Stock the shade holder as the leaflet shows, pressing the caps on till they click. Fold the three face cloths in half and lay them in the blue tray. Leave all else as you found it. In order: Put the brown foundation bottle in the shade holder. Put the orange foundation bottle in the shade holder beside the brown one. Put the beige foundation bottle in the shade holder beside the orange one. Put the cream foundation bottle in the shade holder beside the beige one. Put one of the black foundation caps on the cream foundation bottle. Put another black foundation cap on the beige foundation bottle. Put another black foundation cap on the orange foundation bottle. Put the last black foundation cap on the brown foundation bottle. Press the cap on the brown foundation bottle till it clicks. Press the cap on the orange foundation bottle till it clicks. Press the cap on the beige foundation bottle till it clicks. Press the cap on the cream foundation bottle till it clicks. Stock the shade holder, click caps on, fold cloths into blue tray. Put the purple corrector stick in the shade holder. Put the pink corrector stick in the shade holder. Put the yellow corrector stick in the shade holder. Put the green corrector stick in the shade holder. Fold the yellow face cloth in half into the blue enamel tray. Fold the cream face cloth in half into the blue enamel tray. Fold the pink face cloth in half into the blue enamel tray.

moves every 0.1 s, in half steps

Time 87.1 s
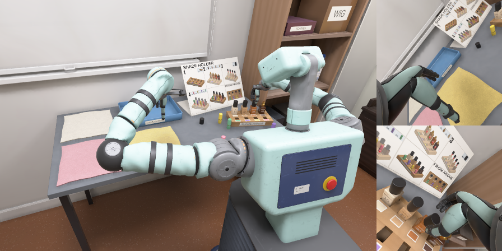C535 R602643530499600501489499599044t513511605i517567605m503568606e671616472 L478617444500600500525500403081t513510603i518411604m503411605e455601358

R494454498
R477458493500496500500
R456468487500492500500
R439482480501490498500
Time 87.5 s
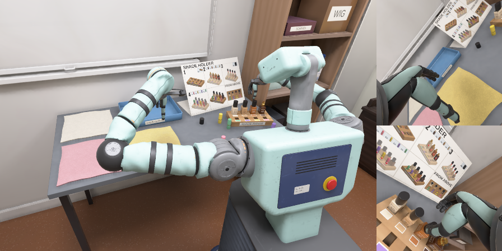C535 R595635528499600501485499599044t513511605i517567605m503568606e666612474 L478617444500600500525500403081t513510603i518411604m503411605e455601358

R427496478501490498500
R421502476500488500500
R420502477499488502500
R420502477500488500500
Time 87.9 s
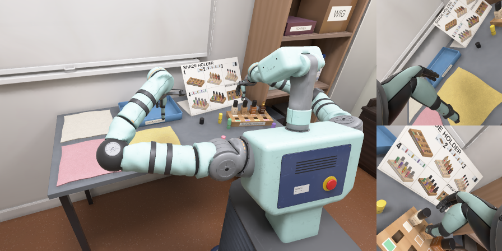C535 R577637523500600500477500597044t513511605i517567605m503568606e654612477 L478617444500600500525500403081t513510603i518411604m503411605e455601358

R421504476500488500500
R420502474502488501500
R421502476502488501500
R421502476500488500500
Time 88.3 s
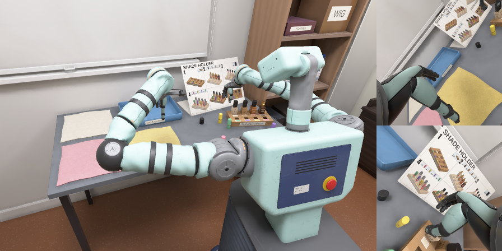C535 R561638519500600500469500595044t513511605i517567605m503568606e639612477 L478617443500600500525500403081t513510603i518411604m503411605e455601358

R421502476500488500500
R421502476502488501500
R420502477502488501500
R420506477502488501500
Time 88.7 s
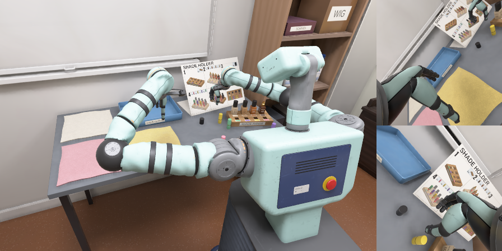C535 R540639513501600500459500591044t513511605i517567605m503568606e623611475 L478617443500600500525500403081t513510603i518411604m503411605e455601358

R426510477502488501500
R439530480500490503500
R455552485500494503500
R476566491
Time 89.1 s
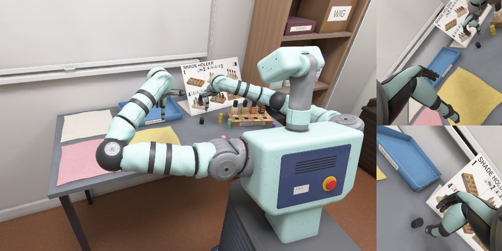C535 R527648509501600500454500589044t513511605i517567605m503568606e611614470 L478617443500600500525500403081t513510603i518411604m503411605e455601358

R495568496502498501500
R503562500
R504552498
R504544498
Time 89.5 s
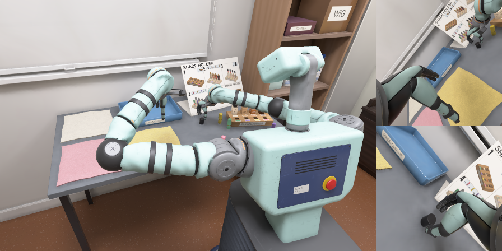C535 R527661509500600500453500588044t513511605i517567605m503568606e611622469 L478617444500600500525500403081t513510603i518411604m503411605e455601358

R503536497500500500500
R503526497
R503516500
R503506500
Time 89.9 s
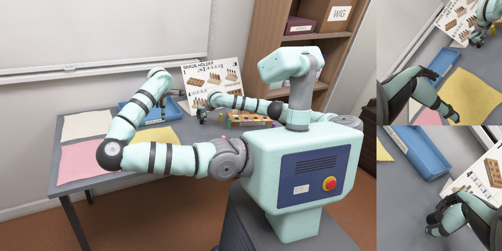C535 R527668509500600500453500588044t513511605i517567605m503568606e610625468 L478617443500600500525500403081t513510603i518411604m503411605e455601358

R504500498
hold
R503496497
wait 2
Rt499506500i500495500m500494500
hold
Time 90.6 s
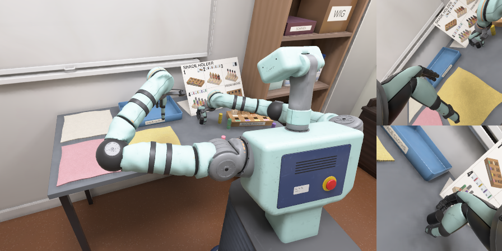C535 R527668509500600500453500588042t513512605i517566605m503567606e610625468 L478617443500600500525500403081t513510603i518411604m503411605e455601358

Rt500506500i500495500m500494500
Rt500505500i500495500m500494500
Rt500504500i500495500m500494500
Rt500504500i500495500m500494500
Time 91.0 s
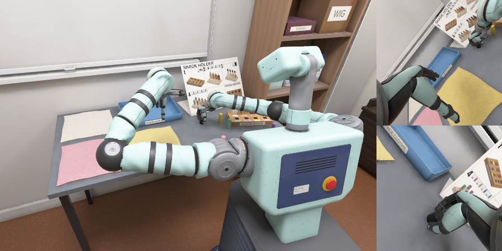C535 R527668509500600500453500588027t513519605i517559605m503558606e610625468 L478617443500600500525500403081t513510603i518411604m503411605e455601358

Rt500504500i500495500m500494500
Rt500505500i500495500m500494500
Rt500501500i500495500m500499500
Ri500495500m500500499
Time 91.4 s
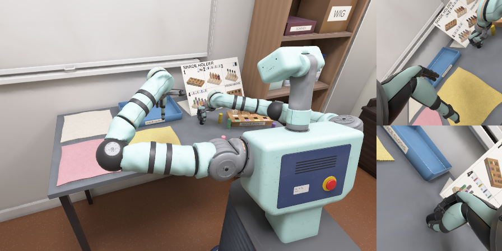C535 R527668509500600500453500588020t513521605i517555605m503554606e610625468 L478617443500600500525500403081t513510603i518411604m503411605e455601358

Rt500505499i500498500m500497499
Rt501511497i500497498m500495498
Rt501512497i500496498
Ri500495498m500495498
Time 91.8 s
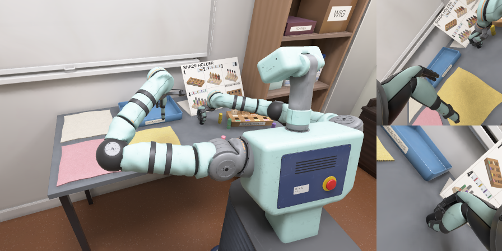C535 R527668509500600500453500588019t513522604i518554605m503554606e610625468 L478617443500600500525500403081t513510603i518411604m503411605e455601358

hold
hold
R504484498
R504472498
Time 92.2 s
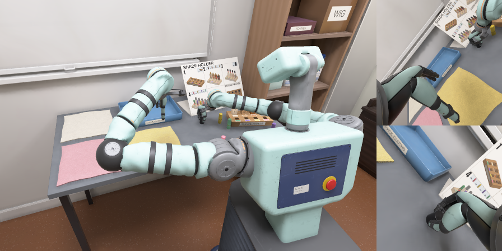C535 R527666509500600500453500588018t513522604i518554605m503554606e611625468 L478617444500600500525500403081t513510603i518411604m503411605e455601358

R501462498
R501454498
R503446497
R503440497
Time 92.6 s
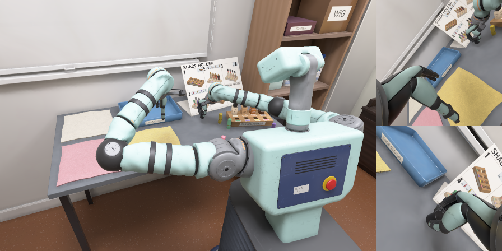C535 R527656509500600500453500588018t513522604i518554605m503554606e611621469 L478617443500600500525500403081t513510603i518411604m503411605e455601358

R503430497
R504424498
R513424500e500456506
R526428503t499509498
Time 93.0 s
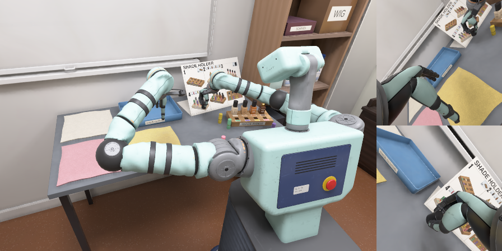C535 R529641509500600500453500588018t513522604i518554605m503554606e611612470 L478617443500600500525500403081t513510603i518411604m503411605e455601358

R545444509500506500500
R562464513500510500500
R572482514500510500500t500511497i499493498m501494498
R576494515500510500500t500513497
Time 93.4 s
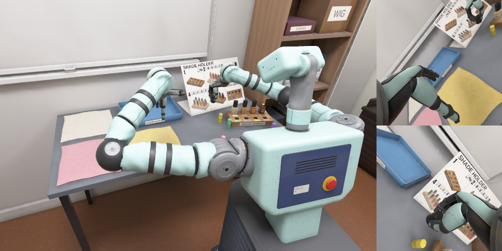C535 R540634512500600501458499591018t513522604i518553605m503554606e621610474 L478617443500600500525500403081t513510603i518411604m503411605e455601358

R576496515498508499500i500492498
R576498515498508499500
R578498516498510499500
R577498518500510500500i499493498
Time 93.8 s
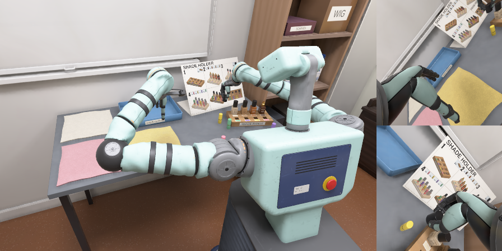C535 R559634517500600501465500594018t513522605i518553605m503554606e635611477 L478617443500600500525500403081t513510603i518411604m503411605e455601358

R577498518500510500500
R576498515498510499500
R576498515498508499500
R575496516500508500500
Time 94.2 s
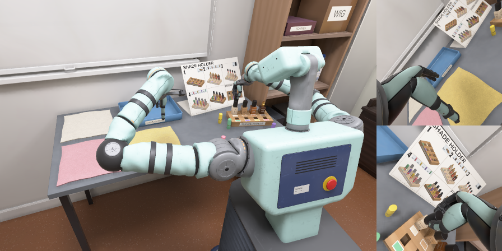C535 R573634520500600500471500596018t513522605i517553605m503554606e649612477 L478617443500600500525500403081t513510603i518411604m503411605e455601358

R575498516500510500500
R576498515498510499500
R576496515498508499500
R575496516500508500500
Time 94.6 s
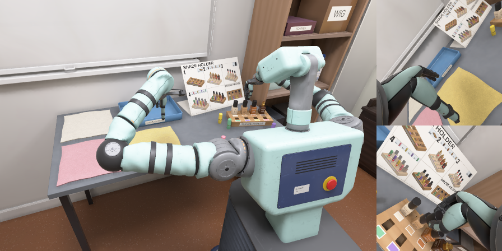C535 R590634524500600500478500597018t513522605i517553605m503554606e662612475 L478617443500600500525500403081t513510603i518411604m503411605e455601358

R575498516500510500500
R575498516500510500500
R572498514500508500500
R565496513500508500500t501514496
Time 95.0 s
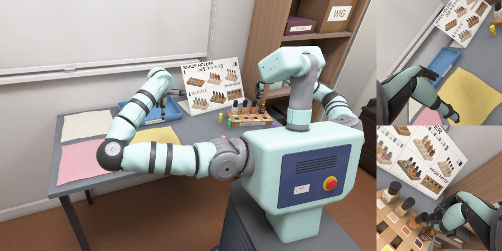C535 R606634528500600500484500599018t513522605i517553605m503554606e673612471 L478617444500600500525500403081t513510603i518411604m503411605e455601358

R558500512500508500500
R549504510500506500500
R535514506498504499500t501512497i500494498
R517522501t501510498i500495499m500495499
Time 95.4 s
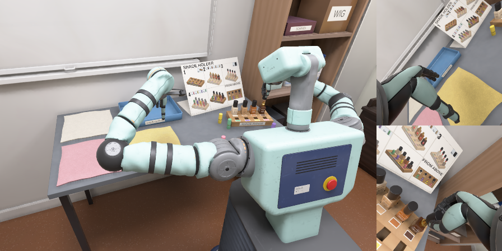C535 R616636531500600500489500599018t513522604i518553605m503554606e679612468 L478617443500600500525500403081t513510603i518411604m503411605e455601358

R507522501
R503514500
R500506497i499494498
hold
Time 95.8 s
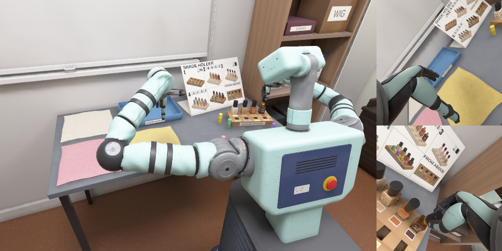C535 R617640531500600499489501599018t513522605i518553606m503554606e680614468 L478617444500600500525500403081t513510603i518411604m503411605e455601358

hold
hold
R501500498501500498500
R503504500501500496500
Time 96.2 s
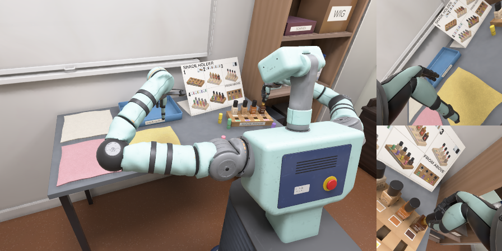C535 R617641531501600500489500599018t513522605i517553605m503553606e680614468 L478617444500600500525500403081t513510603i518411604m503411605e455601358

R501504498
R498504499
R501506498
R501508498
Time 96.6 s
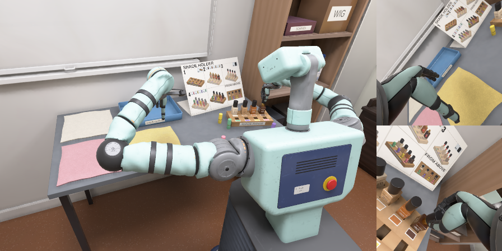C535 R617643531502600500489500599018t513522605i517553605m503553606e680615468 L478617444500600500525500403081t513510603i518411604m503411605e455601358

R501508498
R501506498
R503504497
R503504497
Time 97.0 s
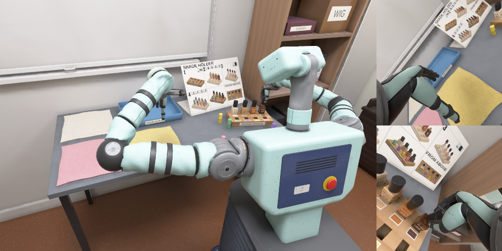C535 R617645531502600500489500599018t513522605i517553605m503553606e680616467 L478617444500600500525500403081t513510603i518411604m503411605e455601358

R501504498
R501504498
R501504498
R501506498
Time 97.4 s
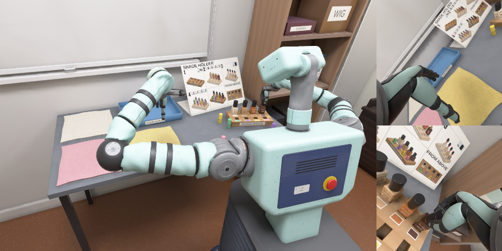C535 R617646531502600500489500599018t513522605i517553605m503553606e680617467 L478617444500600500525500403081t513510603i518411604m503411605e455601358

R501506498
R503504497t499510498m501495498
hold
R501498498
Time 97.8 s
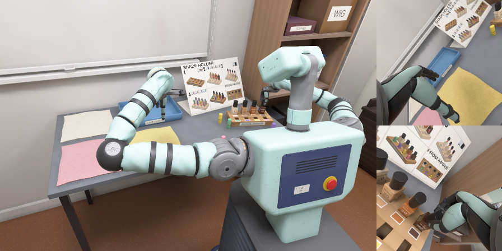C535 R617648531502600500489500599019t513522605i517553605m504553606e680618467 L478617444500600500525500403081t513510603i518411604m503411605e455601358

hold
hold
Rt500508498i500496499m500496499
Rt500503500i500499500m500499500
Rt500499500i500501500m500501500
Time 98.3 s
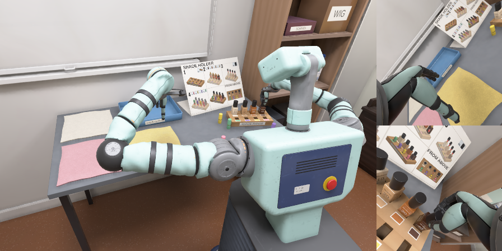C535 R617648532502600500489500599020t512521605i517554605m504554607e680618467 L478617444500600500525500403081t513510603i518411604m503411605e455601358

Rt500499500i500501500m500501500
Rt500498500i500502500m500502500
Rt500498500i500502500m500503500
Rt500495499i500506499m500507499
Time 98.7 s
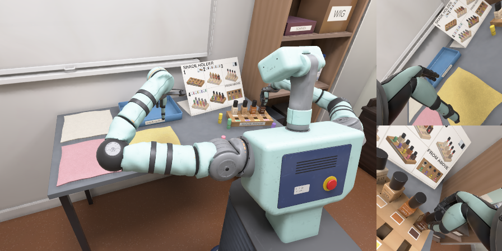C535 R617648532502600500489500599025t512519605i517556605m503557607e680618467 L478617444500600500525500403081t513510603i518411604m503411605e455601358

Rt500492499i500510500m500511499
Rt500495499m500508499
Rt500497500
hold
hold
Rt500501500
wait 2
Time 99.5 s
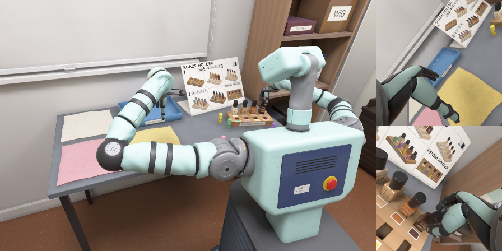C535 R617648532502600500489500599040t512513604i517565605m503566605e680618467 L478617444500600500525500403081t513510603i518411604m503411605e455601358

R500490497
R500484497
R501478498
R501474498
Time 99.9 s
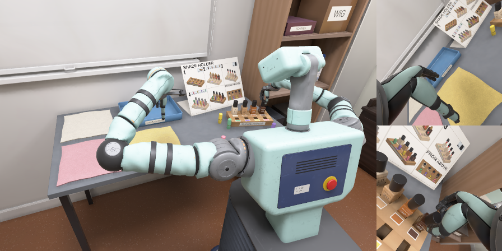C535 R617645531502600500489500599039t512513604i517565605m503566605e680617467 L478617444500600500525500403081t513510603i518411604m503411605e455601358

R503472497503500500500
R503472497504500501500
R501476496512500502500
R502482494520500504500
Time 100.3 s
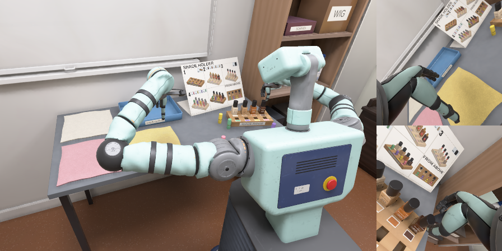C535 R617640531501600505489496599039t512513604i517565605m503566605e681615467 L478617444500600500525500403081t513510603i518411604m503411605e455601358

R505486494523500504500
R505490494520500504500
R502492494517500504500
R501494496513500503500
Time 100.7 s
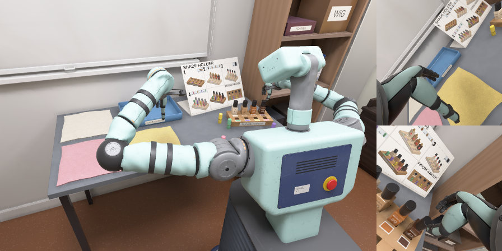C535 R617638531498598520489480597039t512513604i517565605m503566605e685616464 L478617443500600500525500403081t513510603i518411604m503411605e455601358

R503496497510500501500
R503494497507500501500
R501496496504500501500
hold
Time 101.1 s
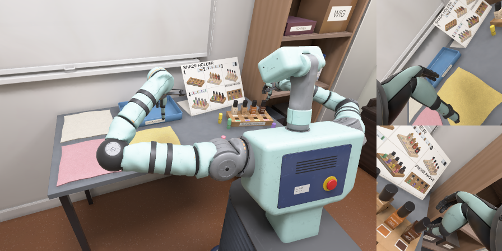C535 R617637531498597526490474596039t512513604i517565605m503566605e687617463 L478617444500600500525500403081t513510603i518411604m503411605e455601358

hold
R501496498
Rt501500500
Rt513505501i501509500m500503501
Rt535523494i502526496m500517502
Rt543542481i504544484m500537498
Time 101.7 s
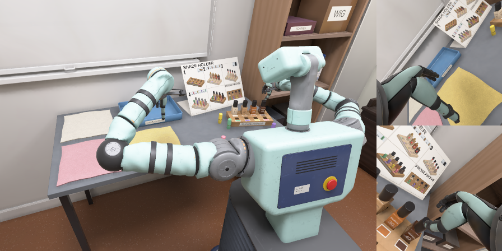C535 R617637531498597526490474596042t528519605i518576605m503572607e687617463 L478617444500600500525500403081t513510603i518411604m503411605e455601358

Rt530555467i504542479m500549487
Rt504553462i503524485m500539483
Rt488536474i501509492
Rt492515489i500505495m500509492
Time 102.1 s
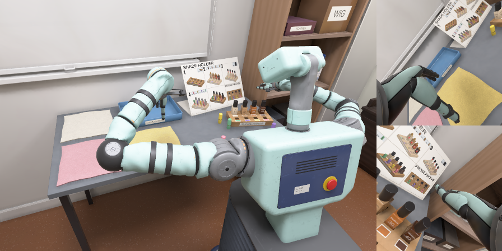C535 R617637531498597526490474596025t556581566i522616586m503622593e687617463 L478617444500600500525500403081t513510603i518411604m503411605e455601358

Rt496501500i497495505m500499500
Rt498488508i492469520m500465515
Rt490477511i493441523m500426502
Rt479468507i495438513m502423471
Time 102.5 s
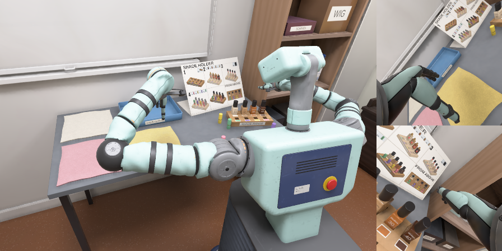C535 R617637531498597526490474596000t547574572i515588604m503584605e687617463 L478617444500600500525500403081t513510603i518411604m503411605e455601358

Rt472464498i500453501m502452461
Rt479475494i501476497
hold
Rt495495498i500495499m501499495
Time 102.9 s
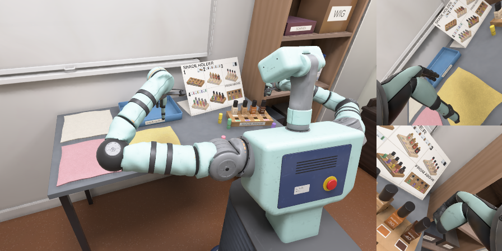C535 R617637531498597526490474596000t521539571i514543606m505537567e687617463 L478617444500600500525500403081t513510603i518411604m503411605e455601358

R501498498t498499498m501500496
R502504494t499499499
R503510490t498499498i500499500
R502512491
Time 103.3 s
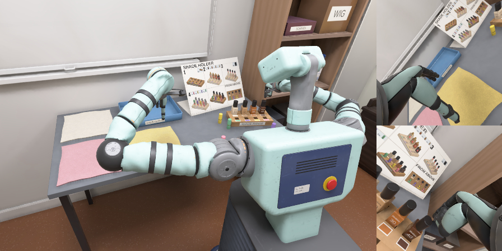C535 R618639530498597526490474596000t518538569i514540605m506537563e687617463 L478617444500600500525500403081t513510603i518411604m503411605e455601358

R502514494
R503514497
R501510498499500502500i500501500
R501506498i500501500
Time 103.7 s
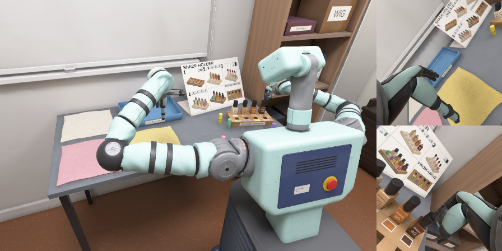C535 R618642529497597526490474596000t517537568i515539604m506537563e688619462 L478617444500600500525500403081t513510603i518411604m503411605e455601358

R501504498
R501504498
R501504498i500501500
R501506498
